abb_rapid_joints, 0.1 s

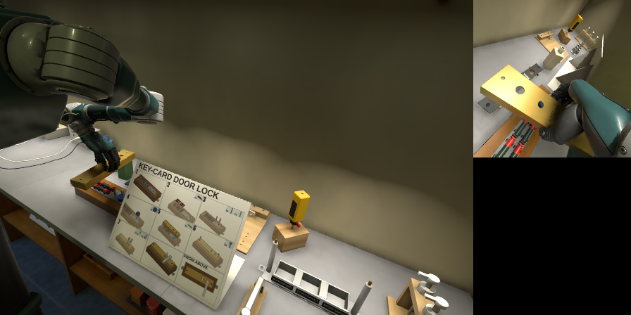R joints 65 -6 -100 76 -112 115 4, 404 97 170, 1 0 -100, -10 -99 0, 54, tips 15 12 124, 21 81 125, 4 81 125, -12 81 121, -27 77 109. Torso joints 904. Base. Camera -308 -490 637, 90 10 -42, 17 -98 11
MoveAbsJ [64.6,-6.3,-99.6,76.5,-111.9,115.5,3.5], vmax, fine, tool0;
g_MoveTo 54.3;
Set_thumb [14.8,11.8,124.5];
Set_index [20.6,80.9,125.4];
Set_middle [3.8,81.3,125.2];
Set_ring [-12.1,81.3,121.4];
Set_little [-27.4,76.9,109.1];
Set_torso [903.9];
Set_base [0.0,0.0,0.0];

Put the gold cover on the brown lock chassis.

MoveAbsJ [63.2,-6.4,-97.2,73.6,-108.9,115.5,10.2], vmax, fine, tool0;
g_MoveTo 39.6;
Set_thumb [14.7,38.8,119.5];
Set_index [21.0,64.4,122.6];
Set_middle [4.1,72.9,123.4];
Set_ring [-12.1,77.9,121.2];
Set_little [-27.4,76.8,109.2];
Set_base [0.0,0.1,0.0];
